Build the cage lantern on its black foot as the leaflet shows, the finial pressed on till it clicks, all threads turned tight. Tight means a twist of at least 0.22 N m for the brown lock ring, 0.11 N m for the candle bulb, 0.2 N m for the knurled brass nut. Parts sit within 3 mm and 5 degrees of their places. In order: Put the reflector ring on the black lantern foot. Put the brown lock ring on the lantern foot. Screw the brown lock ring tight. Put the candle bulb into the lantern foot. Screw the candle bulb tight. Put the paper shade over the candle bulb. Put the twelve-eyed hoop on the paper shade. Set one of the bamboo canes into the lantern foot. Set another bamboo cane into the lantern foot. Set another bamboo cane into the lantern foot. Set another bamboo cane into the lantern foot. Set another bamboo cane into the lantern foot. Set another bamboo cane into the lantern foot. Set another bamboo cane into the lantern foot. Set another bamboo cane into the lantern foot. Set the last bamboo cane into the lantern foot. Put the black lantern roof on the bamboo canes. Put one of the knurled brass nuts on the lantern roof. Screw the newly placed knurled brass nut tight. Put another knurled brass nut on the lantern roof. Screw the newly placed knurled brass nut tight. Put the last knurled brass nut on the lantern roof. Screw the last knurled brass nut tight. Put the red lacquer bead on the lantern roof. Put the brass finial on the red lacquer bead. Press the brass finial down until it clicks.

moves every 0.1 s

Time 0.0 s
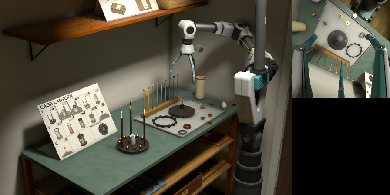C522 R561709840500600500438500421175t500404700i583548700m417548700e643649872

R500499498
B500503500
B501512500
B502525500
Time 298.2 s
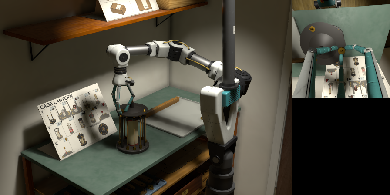C522 R469717733500600500404500472026t500481699i517510699m483510699e540653786

Rt500505500i496498500m503498500
Rt500501500i500501500m503498500
Rm503498501
Rt500502500i498499500m501500500
Rt500510497i488493496m509495496
Rt500516494i481489492m517490492
Ri482489493
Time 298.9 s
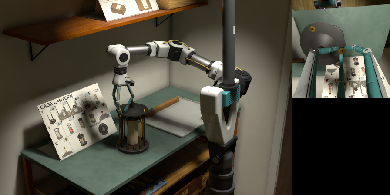C522 R469717733500600500404500472019t500485699i515509699m487508699e540653786

R500498498500504500500
R500498498500524500500t500515495i482490493m517490493
R500498498500547500500i481489493e502493499
R500498498500564500500m517488493
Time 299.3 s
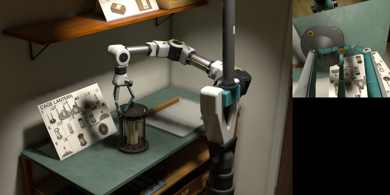C522 R469717733500600500400500493018t500486699i515507699m487509699e540652786

R500498498500572500500t500514495i481492493m515488493
R500498499500574500500i481493493
R500498499500575500500
R500498499500576500500t500516494i479492492m518487492
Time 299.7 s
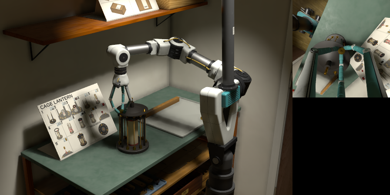C522 R469717733500600500427501568018t500485699i515507699m487508699e541649785

R500498500500576500500t500518494i476490491m520485491e502488497
R500498500501576500500t500520492i474489489m523484489
R500498500501575500500
R501499500500575500500
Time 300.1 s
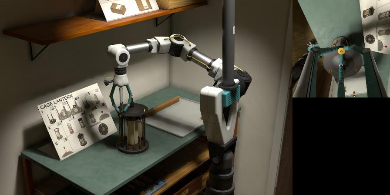C522 R469717733500600500504500600018t500485699i514507699m487507699e542645784

R501498500500575500500t500520493e504487497
R501498500500576500500
R501498500500576500500
R502498500500576500500
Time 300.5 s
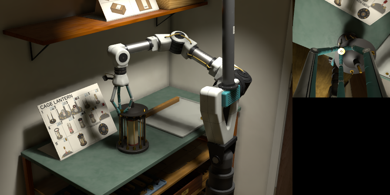C522 R469717733500600499570500571017t500485699i514507699m486507699e543641783

R502498500500575500500e504485494
R502498499500575500500
R502498499501576499500
R502498499500576499500
